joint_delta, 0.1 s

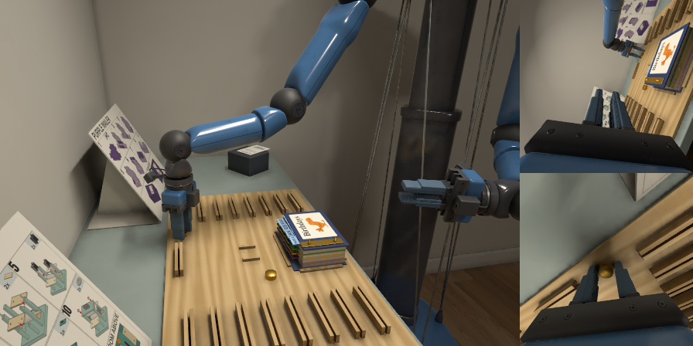R joints 30 30 55 0 -85 -135, 536 -480 27, 0 0 -100, -97 -26 0, 32. L joints 1 -14 102 93 -67 4, 439 18 210, 41 -91 4, -10 -8 -99, 16. Torso joints 747. Base. Camera 1136 71 489, -82 -45 -36, -49 87 1

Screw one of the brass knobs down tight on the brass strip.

R500500500500500500468 B500500500
